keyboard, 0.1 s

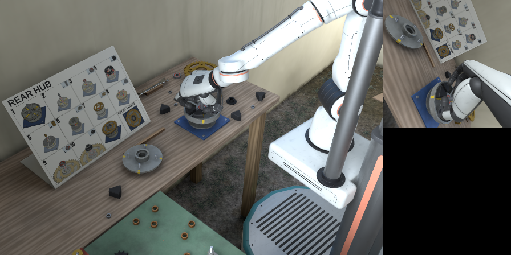R 11 867 1149, 10 93 36, -93 -3 36, 23, tips 24 35 155, 24 98 157, 9 62 105, -14 57 94, -30 55 85. Base. Camera 957, -1 64 77, 100 1 0

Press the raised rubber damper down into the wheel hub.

> f4 w1
